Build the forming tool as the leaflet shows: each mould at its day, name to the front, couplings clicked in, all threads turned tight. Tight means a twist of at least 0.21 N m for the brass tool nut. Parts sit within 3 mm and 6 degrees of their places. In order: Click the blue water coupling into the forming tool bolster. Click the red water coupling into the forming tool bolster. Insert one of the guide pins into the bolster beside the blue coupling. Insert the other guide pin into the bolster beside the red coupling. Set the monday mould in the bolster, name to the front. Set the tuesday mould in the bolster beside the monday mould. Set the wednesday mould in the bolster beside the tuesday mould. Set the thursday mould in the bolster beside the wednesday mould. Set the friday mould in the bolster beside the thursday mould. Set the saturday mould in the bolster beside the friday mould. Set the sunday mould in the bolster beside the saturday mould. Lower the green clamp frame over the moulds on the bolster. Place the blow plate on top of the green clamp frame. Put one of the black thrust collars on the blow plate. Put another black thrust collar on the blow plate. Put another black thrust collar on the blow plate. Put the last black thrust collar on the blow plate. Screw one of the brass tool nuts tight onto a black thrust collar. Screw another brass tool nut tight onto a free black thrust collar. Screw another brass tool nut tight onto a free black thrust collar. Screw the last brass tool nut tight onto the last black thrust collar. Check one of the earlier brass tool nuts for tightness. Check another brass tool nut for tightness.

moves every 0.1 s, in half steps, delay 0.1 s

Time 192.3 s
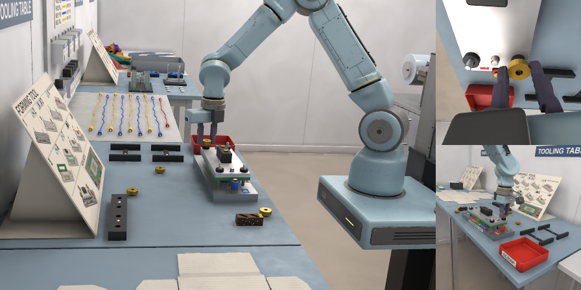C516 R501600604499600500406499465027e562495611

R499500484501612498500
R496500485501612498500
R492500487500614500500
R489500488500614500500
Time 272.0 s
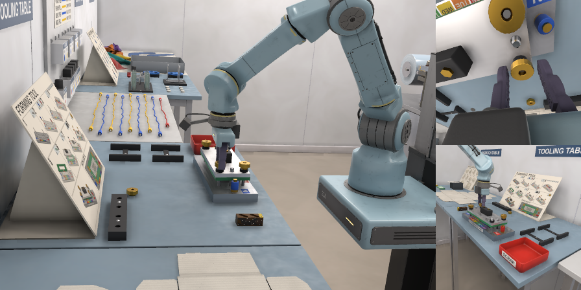C516 R507601559500600500523500403036e569500540

R488500489500388500500
R489500488500388500500
R493500485498388499500
R496500485498386499500
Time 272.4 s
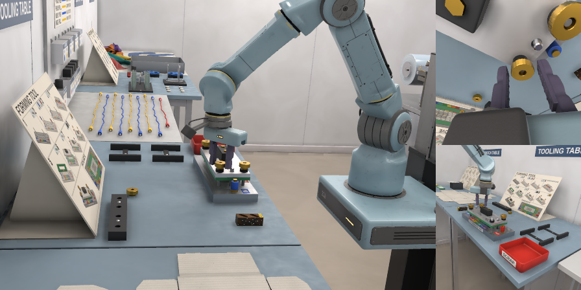C516 R504601556499600500592501461036e565496551

R499500484500386500500
R501500484499390502500
R506498485500388500500
R509500487500388500500
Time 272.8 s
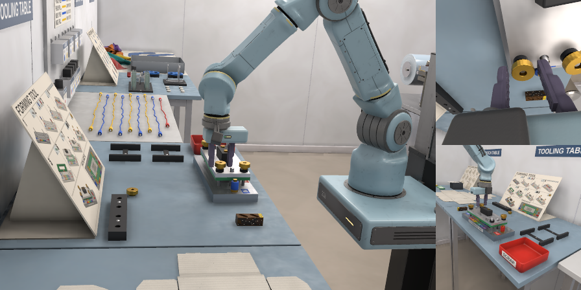C516 R504601553499600499590501543036e564494559

R511500488500386500500
R515500493500388500500
R516500494500388500500
R517500497500388500500
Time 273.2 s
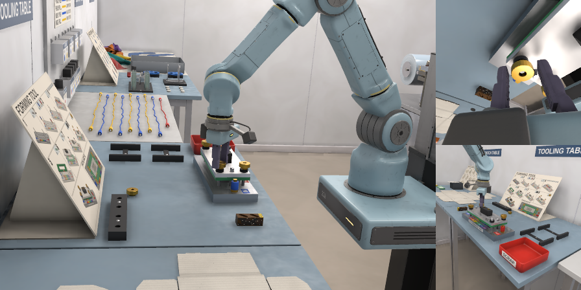C516 R506601551499600500536501593036e563493564

R516500501500388500500
R515500506500390500500
R516500509500388500500
R512500511500388500500
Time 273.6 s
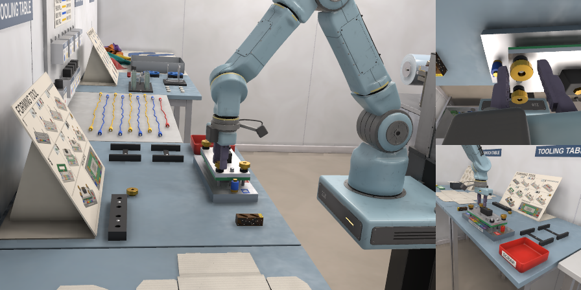C516 R510601551500600500446500584036e563491574

R510500514500388500500
R507500515500388500500
R504500515498386499500
R500500517498388499500
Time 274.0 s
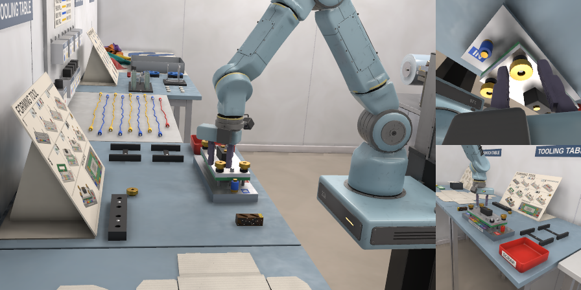C516 R512601554499600500401499515036e562491582

R496500517499388502500
R494500515499386502500
R491500513500386500500
R486500513500386500500
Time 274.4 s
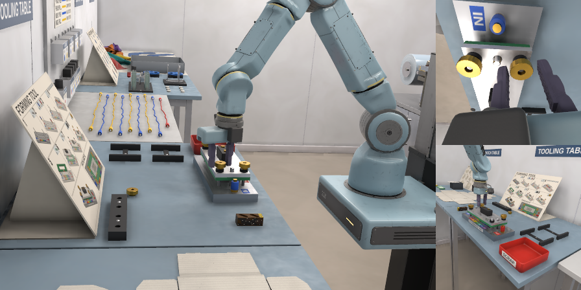C516 R511601557499600499417499445036e560492589

R484500506500388500500
R484500501500388500500
R487500498500412500500
R494500498500458500500
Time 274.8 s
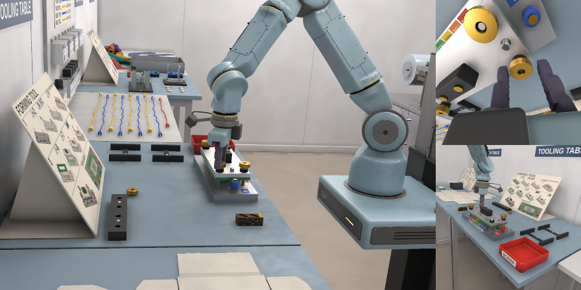C516 R508601558499600500487500401036e556496597

R498500499500490500500
R500500500
hold
R500500500500502500465
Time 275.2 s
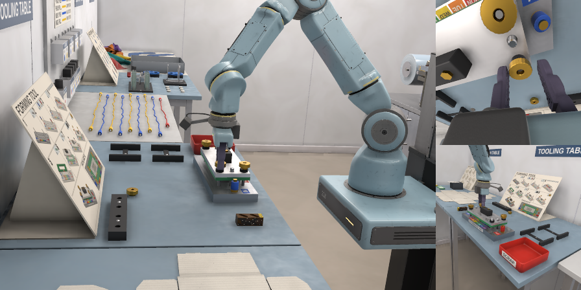C516 R508601558499600500506500400036e555497599

R500500500
hold
hold
hold
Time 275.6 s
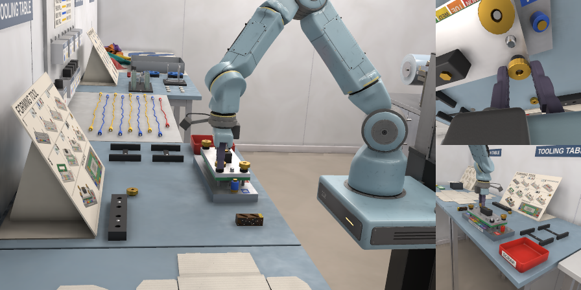C516 R508601558499600500505500400027e555497599

hold
R503500502500524500500
R510500500500570500500
R512500496500602500500
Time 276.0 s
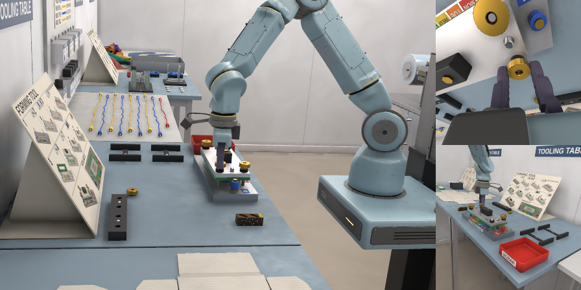C516 R508601558499600500482499402027e556495597

R513500495498612499500
R511500491498612499500
R510500490501612498500
R506500487501612498500
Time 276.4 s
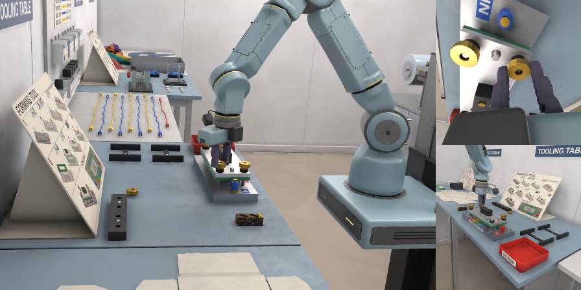C516 R510601557499600499421499439027e559493591

R503500485501614498500
R500500486501614498500
R499500484500616500500
R494500484500616500500
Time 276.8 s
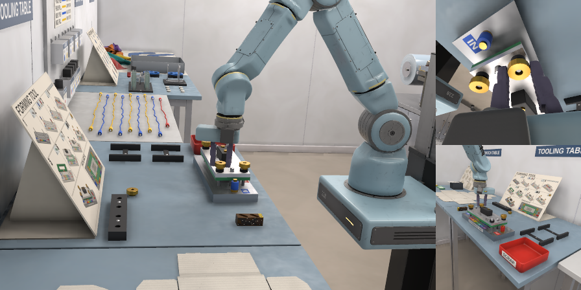C516 R511601554499600500405499530027e562491580

R490500486500618500500
R488500489500616500500
R487500491500618500500
R485500494500620500500
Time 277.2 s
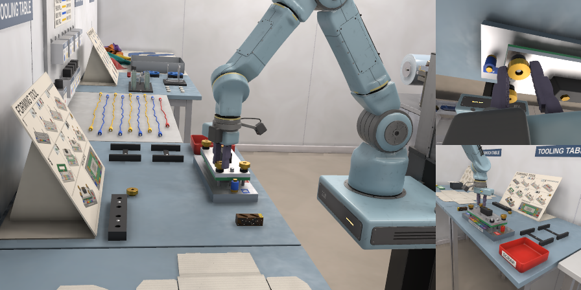C516 R510601552499600500463500593027e563492572

R484500499500620500500
R483500500500620500500
R485502504500616500500
R485502507500616500500
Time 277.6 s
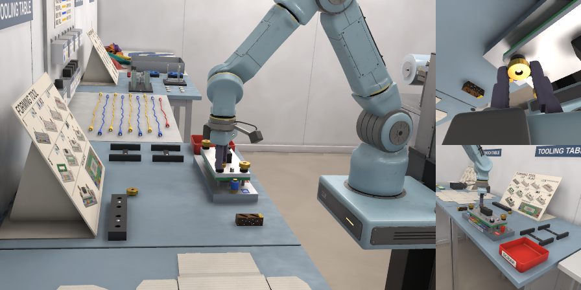C516 R507601551499600500549501587027e564493564

R488502511500618500500
R491502513500614500500
R494500513500594500500
R496500509500574500500
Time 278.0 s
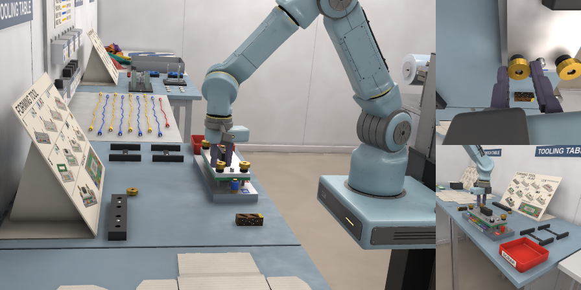C516 R505601553499600499597501525027e565495557

R499500509501566498500
R499500509501564498500
R500500510500564500500
R502500508500566500500
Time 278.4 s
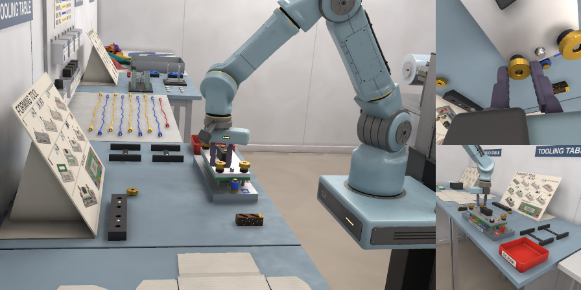C516 R505601555499600499597501476027e566496552

R503500509501564498500
R504500508500560500500
R500500500500498500500
hold
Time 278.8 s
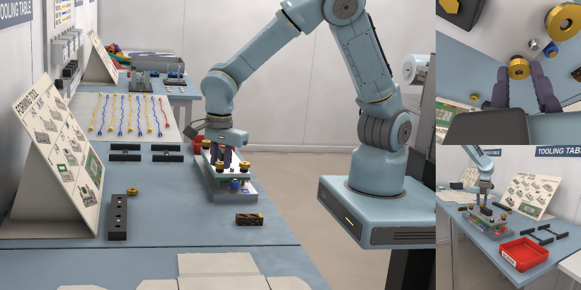C516 R505601556499600499583501444027e567497549

hold
hold
hold
R500500500500510500500
R501500503500524500500
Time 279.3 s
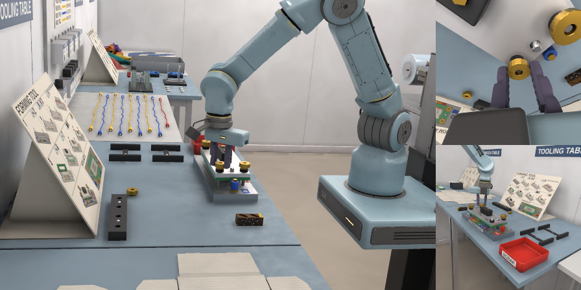C516 R505601556499600500588500453026e566497549

R502500504500534500500
R502500504500536500500
R503500502500536500500
R503500502500536500500
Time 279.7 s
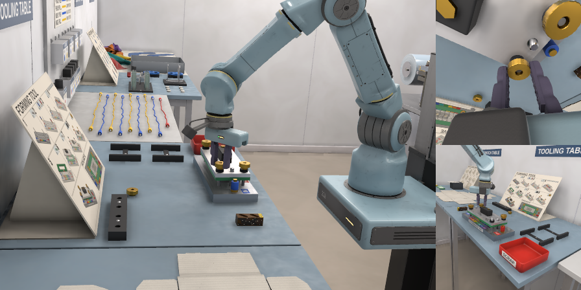C516 R505601556499600500579500438026e567497548

R503500502500536500500
R503500502500532500500
R503500499500522500500
hold
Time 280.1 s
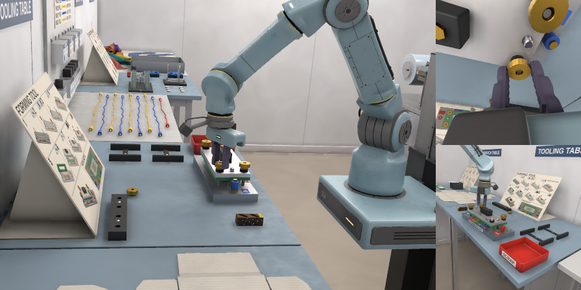C516 R506601557499600500560500420027e568498545

hold
R503500499500510500500
R504500501500520500500
R504500501500524500500
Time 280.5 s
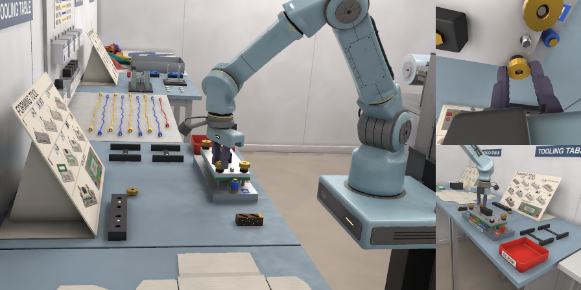C516 R506601557499600500556500417027e568498544

R503500499500524500500
R503500499
R503500499500506500500
hold
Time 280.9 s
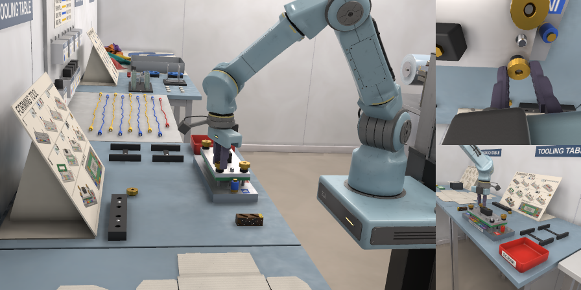C516 R506601557499600500544500410026e569499542

hold
R503500499498512499500
R504500501498520499500
R503500499500516500500
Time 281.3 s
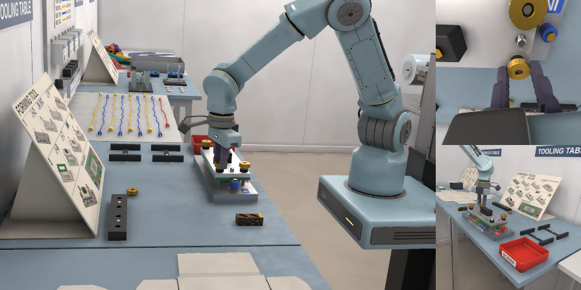C516 R506601557499600499539500408026e569499542

hold
hold
R501500498501504498512
hold
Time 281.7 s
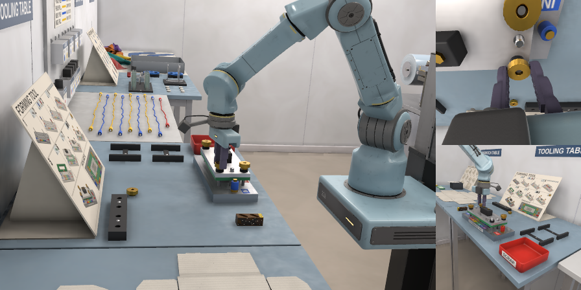C516 R507601558499600500536500407026e569499542

R501500498500504500500
hold
R501498498
R500484500
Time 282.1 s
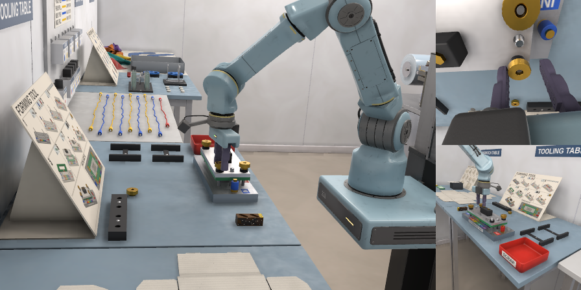C516 R507601558499600500534500406039e569499541

R496470499500494500500
R480466494500472500500
R462472488500448500500
R443486485500426500500
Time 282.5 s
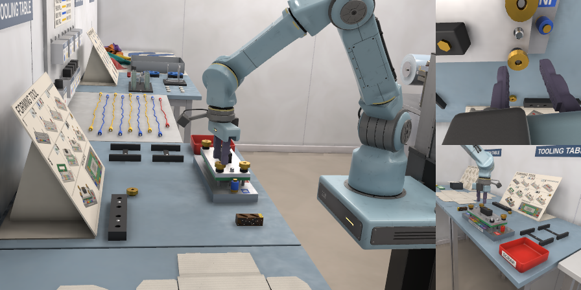C516 R504595557499600500547500412039e569498544

R432500479500412500500
R428508477500406500500
R427510476500402500500
R428510477500404500500
